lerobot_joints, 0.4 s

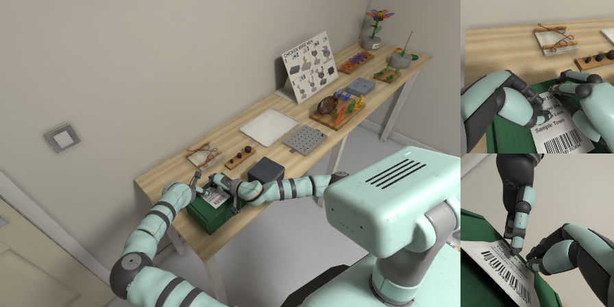R joints 70 18 -64 76 -1 -48 92, 647 111 907, 60 30 -74, 66 34 67, 0, tips 13 34 104, 18 42 105, 3 42 105. L joints 89 59 -90 83 111 -39 86, 623 139 906, -12 -73 -67, -88 -24 42, 6, tips 13 -26 104, 13 -53 105, 5 -37 63. Torso joints 212. Base. Camera 36 284 1698, 65 -28 -71, -47 -88 -8
{"right_j1.pos": 70.3, "right_j2.pos": 17.6, "right_j3.pos": -64.0, "right_j4.pos": 75.5, "right_j5.pos": -1.0, "right_j6.pos": -47.9, "right_j7.pos": 91.9, "right_grip.pos": 0, "right_thumb_x.pos": 12.6, "right_thumb_y.pos": 34.3, "right_thumb_z.pos": 104.5, "right_index_x.pos": 18.2, "right_index_y.pos": 42.5, "right_index_z.pos": 105.4, "right_middle_x.pos": 3.1, "right_middle_y.pos": 42.1, "right_middle_z.pos": 105.2, "left_j1.pos": 88.9, "left_j2.pos": 59.5, "left_j3.pos": -89.6, "left_j4.pos": 83.2, "left_j5.pos": 111.1, "left_j6.pos": -39.0, "left_j7.pos": 85.8, "left_grip.pos": 8, "left_thumb_x.pos": 12.8, "left_thumb_y.pos": -25.7, "left_thumb_z.pos": 104.1, "left_index_x.pos": 12.9, "left_index_y.pos": -52.7, "left_index_z.pos": 104.9, "left_middle_x.pos": 5.3, "left_middle_y.pos": -36.8, "left_middle_z.pos": 62.7, "t1.pos": 211.6, "forward.pos": 0.0, "left.pos": 0.0, "turn_left.pos": 0.0}

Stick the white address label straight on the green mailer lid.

{"right_j1.pos": 65.2, "right_j2.pos": 20.2, "right_j3.pos": -63.0, "right_j4.pos": 85.9, "right_j5.pos": -0.6, "right_j6.pos": -54.6, "right_j7.pos": 91.2, "right_grip.pos": 0, "right_thumb_x.pos": 13.2, "right_thumb_y.pos": 38.2, "right_thumb_z.pos": 103.7, "right_index_x.pos": 17.2, "right_index_y.pos": 38.5, "right_index_z.pos": 104.4, "right_middle_x.pos": 3.1, "right_middle_y.pos": 40.2, "right_middle_z.pos": 104.3, "left_j1.pos": 88.6, "left_j2.pos": 59.1, "left_j3.pos": -89.6, "left_j4.pos": 82.6, "left_j5.pos": 111.4, "left_j6.pos": -39.2, "left_j7.pos": 85.3, "left_grip.pos": 18, "left_thumb_x.pos": 12.9, "left_thumb_y.pos": -25.6, "left_thumb_z.pos": 104.1, "left_index_x.pos": 10.8, "left_index_y.pos": -68.3, "left_index_z.pos": 106.8, "left_middle_x.pos": 5.3, "left_middle_y.pos": -36.7, "left_middle_z.pos": 63.0, "t1.pos": 211.3, "forward.pos": 0.0, "left.pos": 0.1, "turn_left.pos": 0.0}
